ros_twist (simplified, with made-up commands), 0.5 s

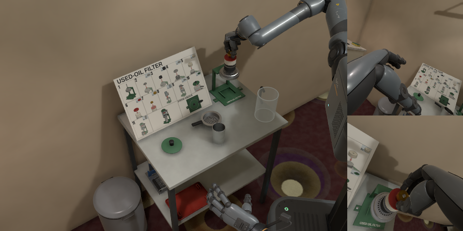R 491 -451 992, 1 0 -100, 45 -89 1, 27, tips 18 25 124, 25 68 124, 6 69 124, -14 43 56. L 455 295 991, 23 -92 -31, -92 -10 -38, 96, tips 17 13 122, 29 -106 123, 6 -107 125, -18 -107 121. Base. Camera 477 925 1978, 15 -68 -71, -99 -16 -6

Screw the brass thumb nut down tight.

right_twist: {linear: {x: 0.002, y: 0.001, z: 0.000}, angular: {x: 0.00, y: 0.00, z: 0.47}}
right_gripper: {position: 0.035}
right_thumb: {thumb_x: 0.000, thumb_y: -0.009, thumb_z: -0.001}
right_index: {index_x: 0.001, index_y: 0.005, index_z: 0.000}
right_middle: {middle_x: 0.000, middle_y: 0.007, middle_z: 0.000}
right_ring: {ring_x: 0.000, ring_y: -0.003, ring_z: 0.012}
left_twist: {linear: {x: -0.001, y: 0.002, z: 0.000}, angular: {x: 0.00, y: 0.00, z: 0.00}}
left_gripper: {position: 0.096}
left_thumb: {thumb_x: 0.000, thumb_y: 0.000, thumb_z: 0.000}
left_index: {index_x: 0.000, index_y: 0.000, index_z: 0.000}
left_middle: {middle_x: 0.000, middle_y: 0.000, middle_z: 0.000}
left_ring: {ring_x: 0.000, ring_y: 0.000, ring_z: 0.000}
cmd_vel: {linear: {x: 0.000, y: 0.000}, angular: {z: 0.000}}
